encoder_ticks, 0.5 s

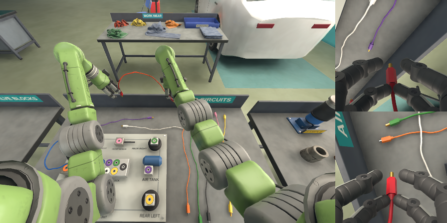R joints -22 57 24 29 53 -151 -85, 646 -9 201, -2 -17 -99, -97 23 -2, 19, tips 18 -18 147, 18 18 147, -18 10 147, -18 -9 146. L joints 21 17 84 22 83 -148 -96, 599 301 268, 25 -29 -92, 82 57 5, 20, tips 18 19 147, 18 -18 147, -18 -6 144, -18 11 146. Torso joints 659. Base. Camera 111 5 720, 63 2 -78, 3 -100 0
1798,2691,2322,2383,2656,327,1076,19,18,-18,147,18,18,147,-18,10,147,-18,-9,146,2287,2237,2999,2303,2988,368,954,20,18,19,147,18,-18,147,-18,-6,144,-18,11,146,659,0,0,2048

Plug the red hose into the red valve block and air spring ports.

1777,2588,2458,2445,2703,464,1280,20,18,-18,146,18,18,147,-18,-3,141,-18,3,141,2357,2202,3058,2321,3052,423,974,20,18,19,147,18,-18,147,-18,11,135,-18,-2,140,659,0,0,2048
